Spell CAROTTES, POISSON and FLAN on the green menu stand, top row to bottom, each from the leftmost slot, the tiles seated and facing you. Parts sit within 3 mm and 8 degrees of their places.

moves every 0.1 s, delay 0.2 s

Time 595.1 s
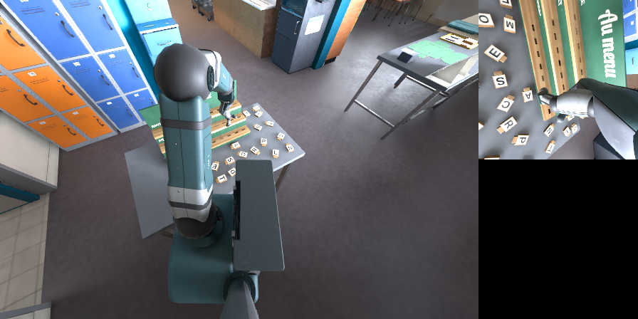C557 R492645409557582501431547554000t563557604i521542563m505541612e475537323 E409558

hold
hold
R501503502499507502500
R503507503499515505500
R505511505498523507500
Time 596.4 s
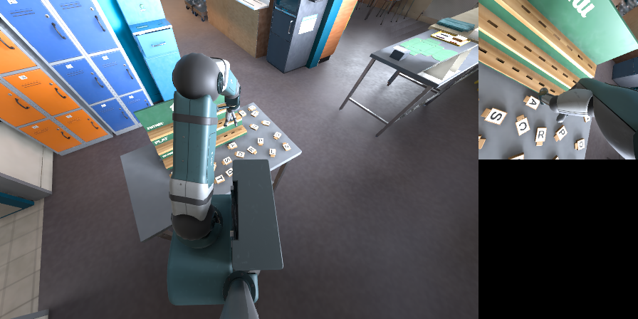C557 R495658409514591460489542590000t563557604i521542563m505541612e481546334 E409558

R507519489498535507500
R506519487498535507500
R504520485497535506500
R503520484497535506500
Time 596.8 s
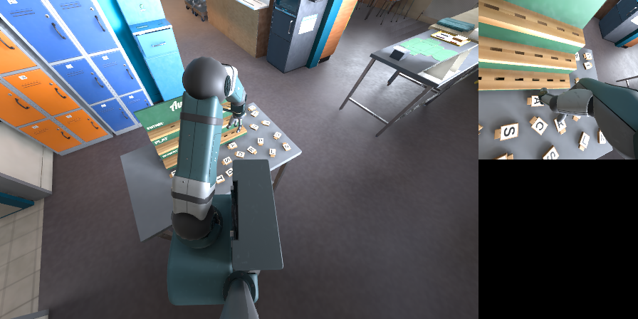C557 R497666404483589457530546584000t563557604i521542563m505541612e484549336 E409558

R501521483497535505500
R498521482497535505500
R496521482496535504500
R494521481496535504500
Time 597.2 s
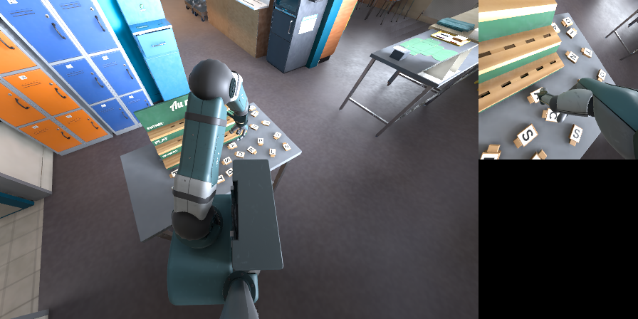C557 R496675398457585469562553557000t563557604i521542563m505541612e487550337 E409558

R492521481496534503500
R490521482496532503500
R490520484496529502500
R491518488497522501500
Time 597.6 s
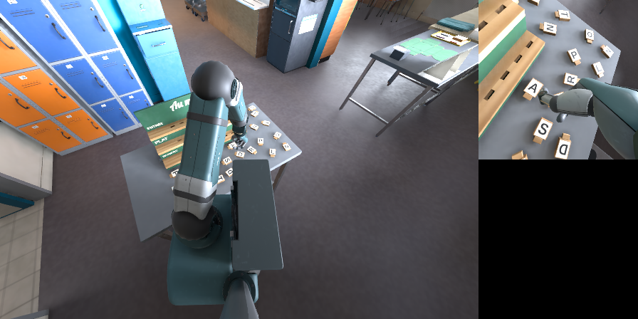C557 R492684391442581490579559519000t563557604i521542563m505541612e487552339 E409558

R494515493498515501500
R496509496
R499503499500503500500
hold
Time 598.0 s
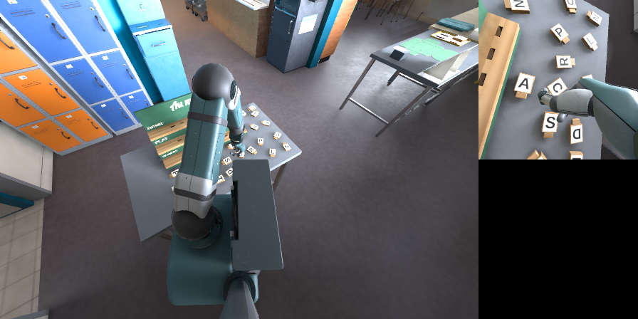C557 R489690388440580501580560498000t563557604i521542563m505541612e486554341 E409558

R500500500500500500500
B500500499
B500500489
B501500471
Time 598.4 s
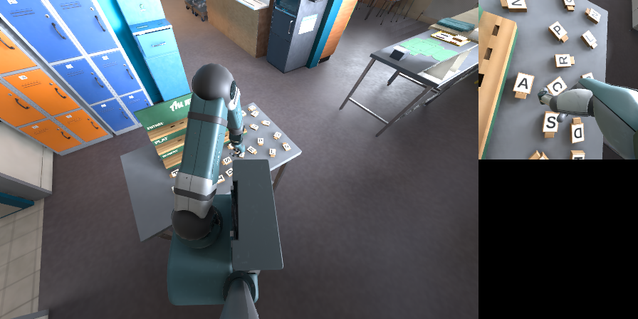C557 R489690388440580502580560497000t563557604i521542563m505541612e486554341 E409558

R501500500 B502500453
R502500500 B503500443
B503500442
B502500451
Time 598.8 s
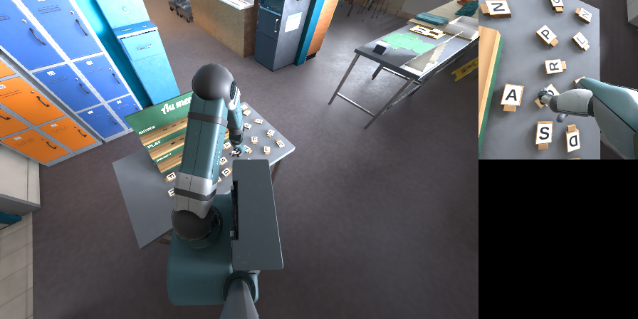C557 R490690388440580502580560497000t563557604i521542563m505541612e485554341 E409558

B501500467
R499500500
R498500500
hold
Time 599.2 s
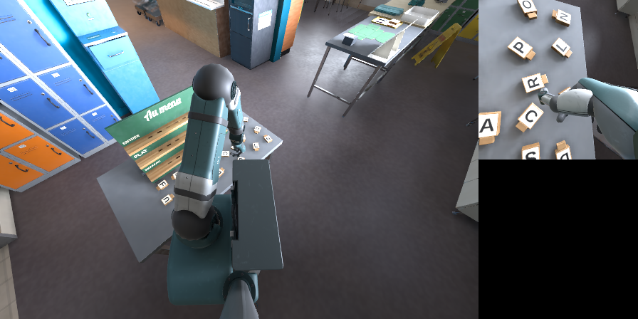C557 R490690388440580502580560497000t563557604i521542563m505541612e487554341 E409558

hold
hold
hold
hold
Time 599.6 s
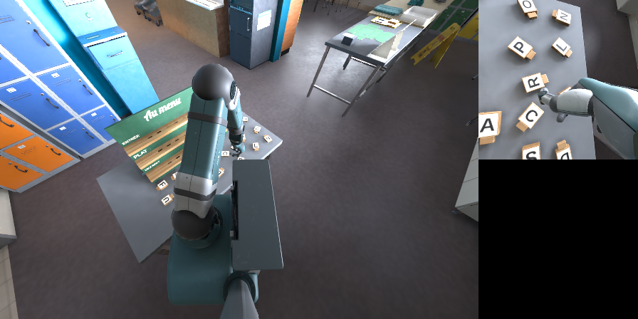C557 R489690388440580502580560498000t563557604i521542563m505541612e486554341 E409558

hold
R492501501t500499500
R484503503
R477505504500499500500
R476507504
R479510504
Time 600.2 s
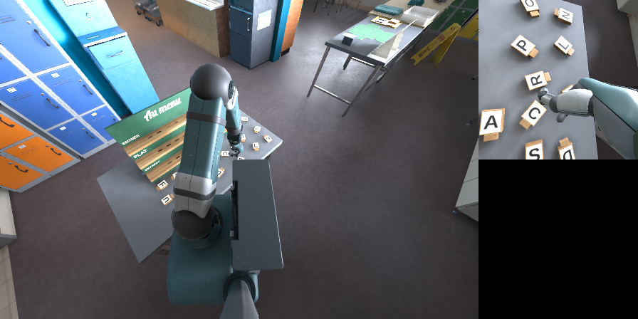C557 R484691389440580502580560498000t563556604i521542563m505541612e483555342 E409558

R484512503
R491514502t500501500
R496514500
R500512500
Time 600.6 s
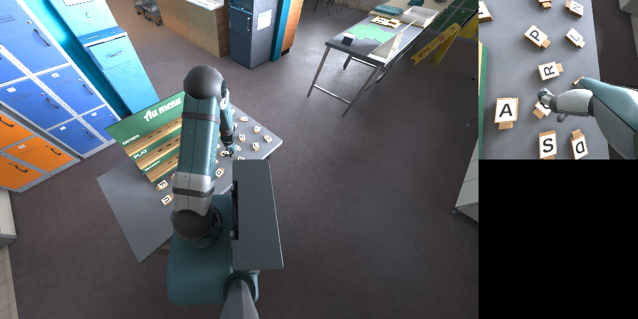C557 R477695390440580501580560498000t563556604i521542563m505541612e480558346 E409558

R500509500t500499500
R500506501
R500504502
R500503503t500501500
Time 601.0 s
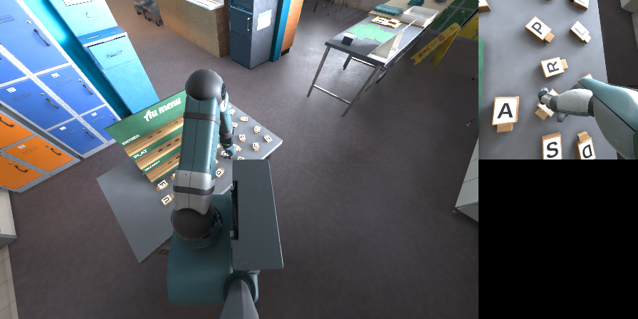C557 R477700390440580501580560498000t563557604i521542563m505541612e480561348 E409558

R500502502
R500502501
Rt500499500
R500501500
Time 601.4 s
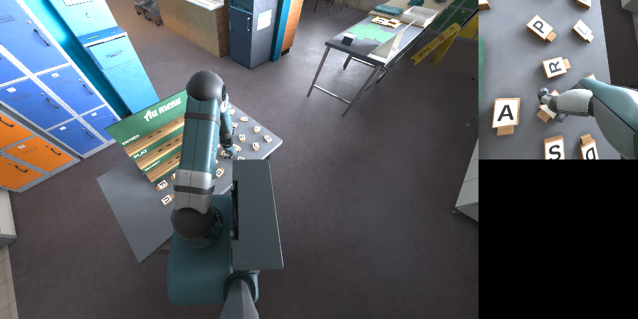C557 R477701391440580501580560498000t563557604i521542563m505541612e480562349 E409558

hold
Rt500501500
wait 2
R500501500t500499500
hold
R500501500
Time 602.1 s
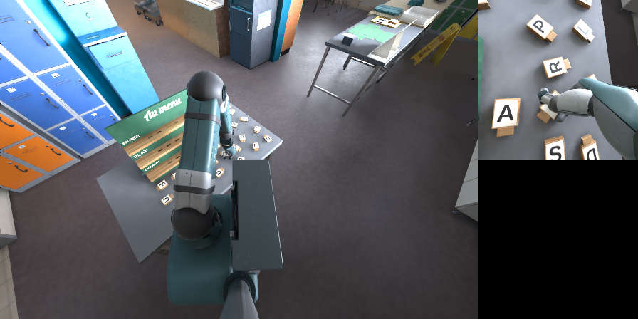C557 R477701391440580501580560498000t563557604i521542563m505541612e480563349 E409558

Rt500501500
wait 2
R500501500t500499500
hold
R500501500
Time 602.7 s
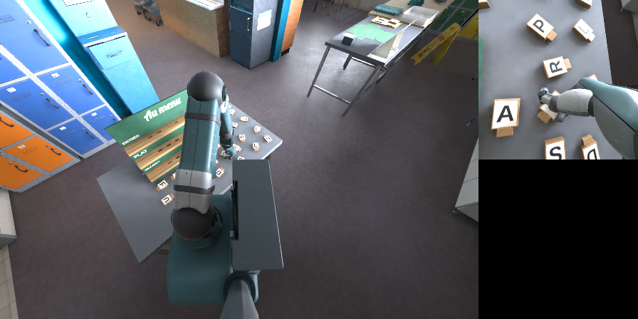C557 R477702391440580501580560498000t563557604i521542563m505541612e480563349 E409558

Rt500501500
Rt500501500
Ri500500501m500501501
hold
R500501500t500499500m500502501
Ri500500501
Rm500502501
hold
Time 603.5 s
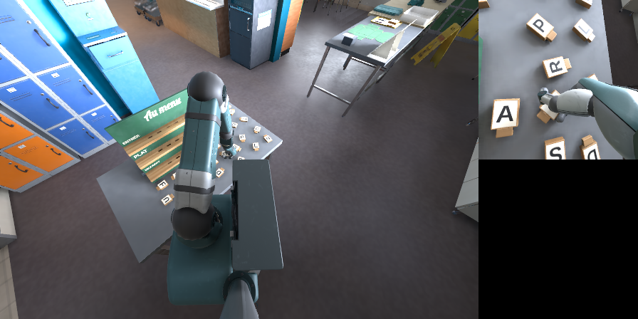C557 R477702391440580501580560498000t563556604i521542564m505541611e480563350 E409558

Rt500501500i500500499
Rm501503502
Rt492506500m501503503
Rt492507500
Rt492507500
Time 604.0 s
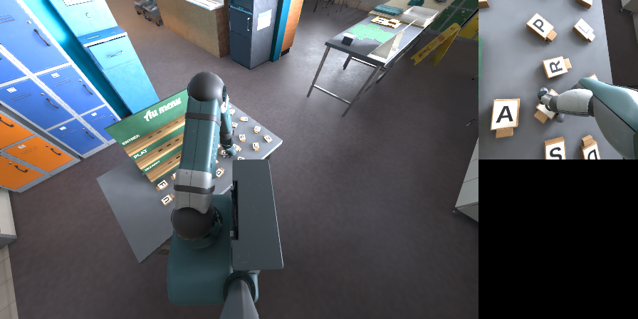C557 R477702391440580501580560498000t562558604i521542564m505541612e480563350 E409558

Rt492507500
hold
Rt492507499
Rt494505499
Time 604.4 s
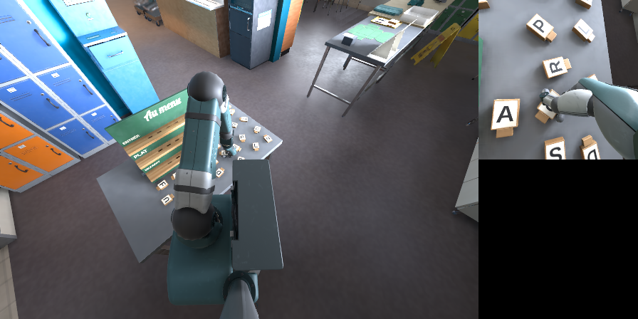C557 R477702391440580502580560498000t559559606i521542563m505542613e480563350 E409558

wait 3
R500500499
R500497499
R500493500
R499489500
R499486500
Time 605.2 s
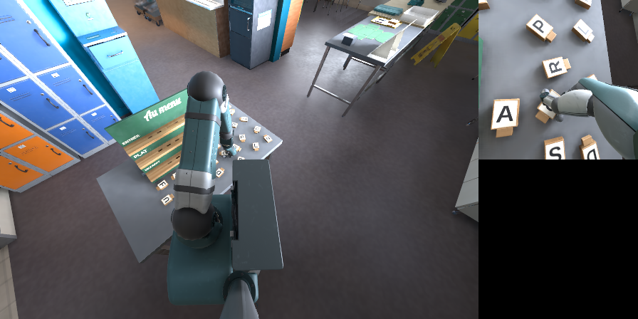C557 R477701391440580502580560498000t559559606i521542563m505543614e480562349 E409558

R500487500
R501492500
R500497500
hold
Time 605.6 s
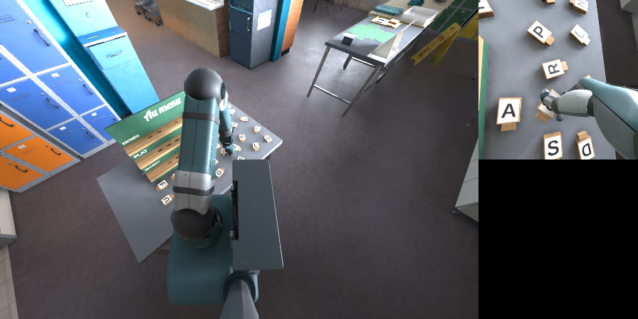C557 R477696391440580502580560498000t559559606i521542563m505543614e479558346 E409558

hold
Rt494503501m501504503
Rm501505503
Rm501505503
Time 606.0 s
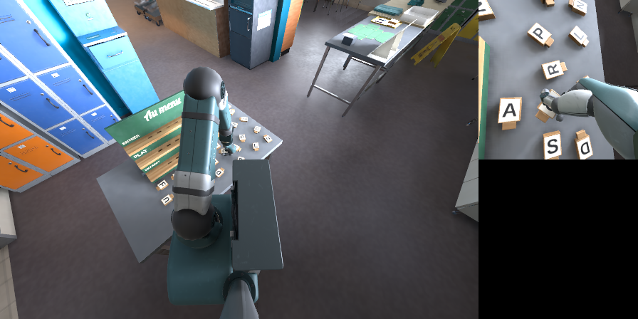C557 R477696391440580501580560498000t559559606i521542563m505543614e479558346 E409558

Rm501505503
Rt495502501
Rm500501501
Rt495502501m500497500
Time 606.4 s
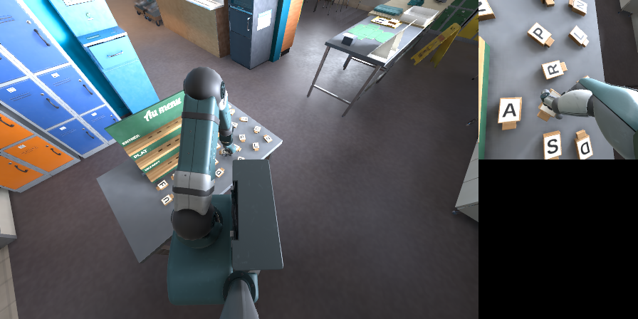C557 R477696391440580501580560498000t558560607i521542563m507550618e479558346 E409558

hold
hold
R497492500501497500500
R493483500504494499500
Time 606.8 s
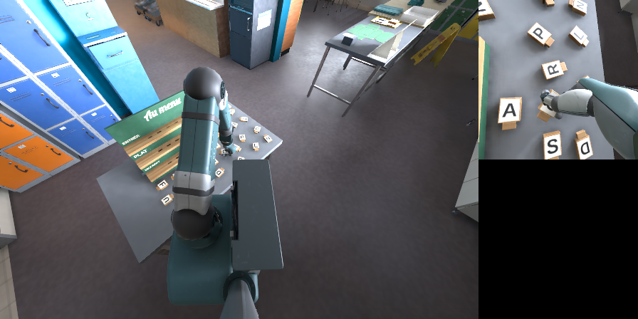C557 R477696391440580501580560498000t558559608i521542563m506548618e479558346 E409558

R484477501508489499500
R475475501511484498500
R467475502514478497500
R462475502516475497500
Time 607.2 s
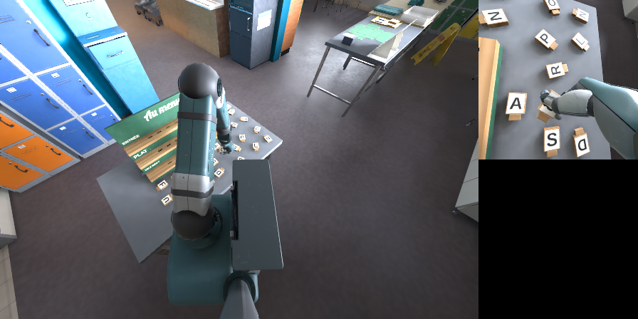C557 R472689391441581501580559512000t558558608i521542563m506547618e475551340 E409558

R459476501517474496500
R458476501518474496500
R457477501519474496500
R456478500519475496500
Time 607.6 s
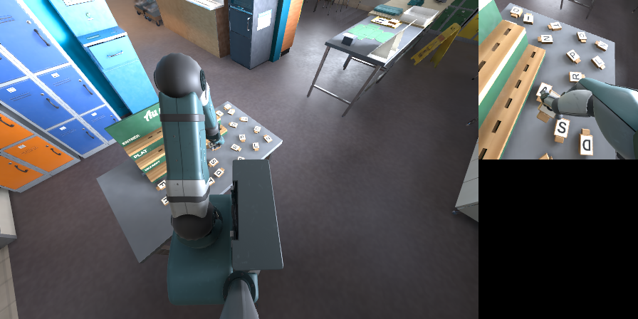C557 R457679392445584499571547553000t558558608i521542563m506547618e468543332 E409558

R455479499519475495500
R454479499519475495500
R454479498520476495500
R454479497521476495500
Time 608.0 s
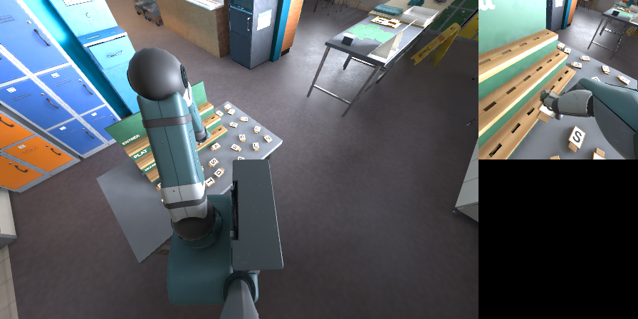C557 R440669393452588503548523585000t558558608i521542563m506547618e461539325 E409558

R454480496521477494500
R454480496521478494500
R453480496522479495500
R453482495523479495500
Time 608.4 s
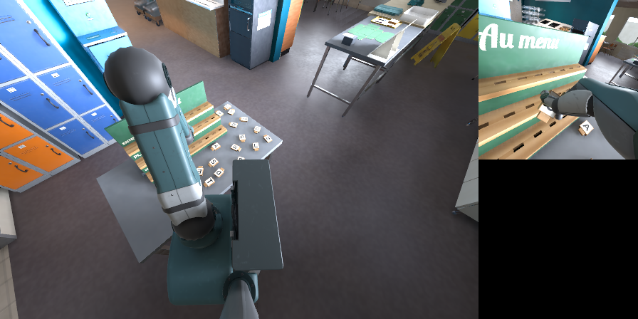C557 R423661392457589514516492598000t558558608i521542563m506547618e455538321 E409558

R452483495524480494500
R452485496524481495500
R453488498523483495500
R457494499520486496500
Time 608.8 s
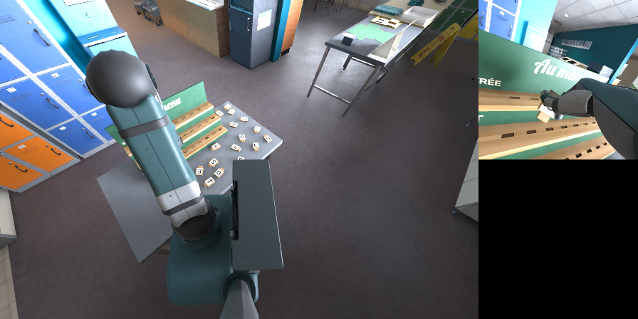C557 R404653392459586531486460590000t558558608i521542563m506547618e448539320 E409558

R466501503515491498500
R476506505509494499500
R486505503504497500500
hold
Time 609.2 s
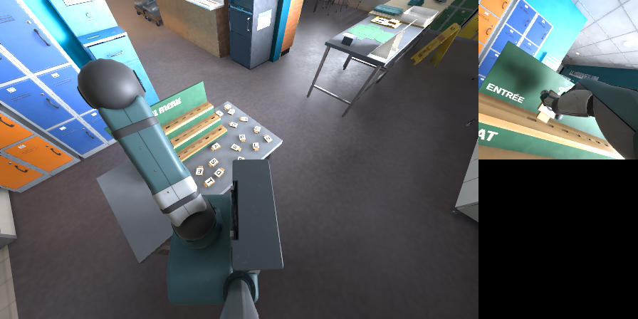C557 R389651393457578545469440574000t558558608i521542563m506547618e440545325 E409558

hold
R500500500
hold
hold
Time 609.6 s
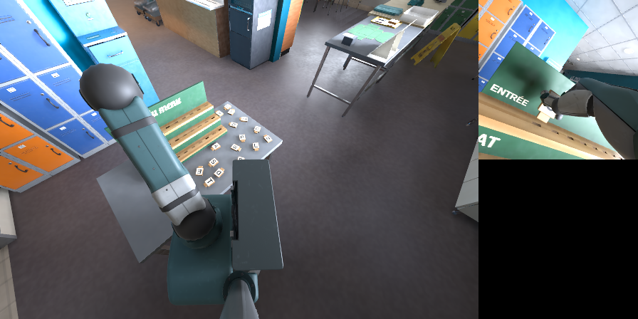C557 R386651393456577546467438572000t558558608i521542563m506547618e439546326 E409558

R499501504496501500500
R497503507491502499500
R494505509488502497500
R493507508487501495500
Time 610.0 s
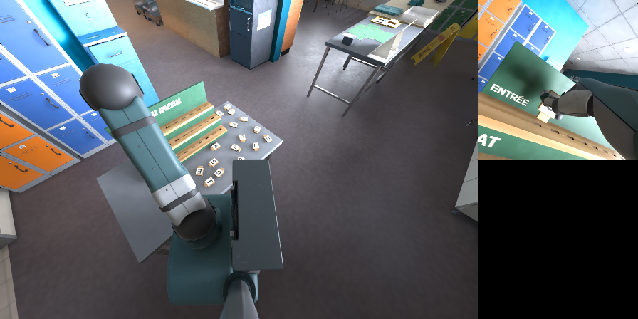C557 R386652394457579544468441574000t558558608i521542563m506547618e439546325 E409558

R494508508490501495500
R496508508494500497500
R497507507497500498500
R498505506
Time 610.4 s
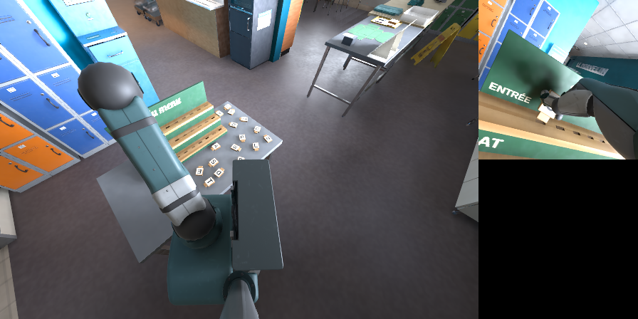C557 R384655397462587531466456583000t558558608i521542563m506547618e439545325 E409558

R499503506500500500500
R500503505
R500503504
R499503503500500500500
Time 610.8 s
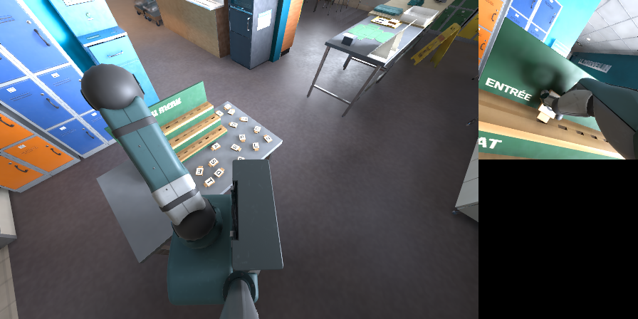C557 R383658400463588530466457584000t558558608i521542563m506547618e439547327 E409558

R499502503
R500502502501500500500
R501502501504500502500
R502502500507500504500
